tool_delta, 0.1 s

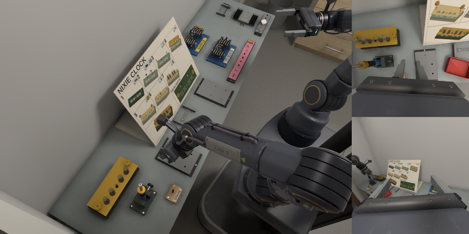R 433 648 813, -100 7 -6, -6 5 100, 110. L 11 817 357, -36 93 13, 59 12 80, 28. Camera 1759, 5 86 52, 100 -5 0

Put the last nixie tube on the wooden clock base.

R500500500500500500500 L497503506500500499500
